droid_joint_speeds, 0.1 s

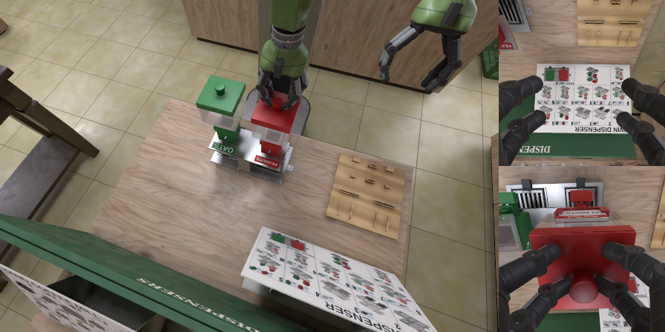R joints -36 39 49 16 42 -126 -10, 572 143 1119, 7 0 -100, 1 100 0, 36, tips 19 -26 146, 18 26 147, -18 18 149, -18 -15 148. L joints 34 -18 79 74 73 -142 -60, 494 396 1186, 48 0 -88, 2 100 0, 70, tips 19 43 146, 18 -43 146, -18 -43 147, -18 43 147. Torso joints 841. Base. Camera 951 222 1575, -37 -17 -91, -35 94 -4

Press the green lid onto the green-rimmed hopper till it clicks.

[-0.01, -0.02, 0.05, -0.01, 0.02, -0.04, 0.03, 0.69, 0.000, 0.000, 0.000, 0.000, 0.000, 0.000, 0.000, 0.000, 0.000, 0.000, 0.000, 0.000, 0.00, 0.00, 0.00, 0.00, 0.00, 0.00, 0.00, 0.44, 0.000, 0.000, 0.000, 0.000, 0.000, 0.000, 0.000, 0.000, 0.000, 0.000, 0.000, 0.000, 0.000, 0.000, 0.000, 0.00]
